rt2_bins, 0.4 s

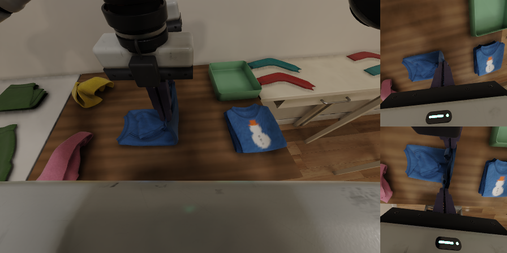R 327 60 175, 0 -1 -100, 2 -100 1, 3. L 462 65 176, -4 -14 -99, 3 -99 14, 4. Base. Head 0 58. Camera 139 0 423, 53 0 -85, 0 -100 0

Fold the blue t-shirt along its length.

0 129 148 129 128 128 128 255 128 149 128 108 133 128 255 128 128 128 128 128
